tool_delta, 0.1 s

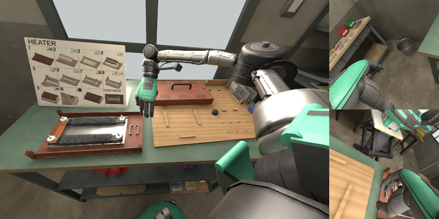R -27 360 356, -1 100 -1, -11 -1 -99, 29, tips 15 25 125, 24 69 125, 6 69 126, -10 41 65, -22 39 59. L -525 282 -76, 0 100 -1, 92 -1 -40, 96, tips 15 12 123, 21 -106 124, 4 -106 125, -13 -107 122, -28 -104 102. Base. Head -35 37. Camera 448, 6 70 72, 100 -9 0

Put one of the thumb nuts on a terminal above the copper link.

R572486500500501529499t500500500i500500500m500500500r500499501l500500500 L499500500 B500500500
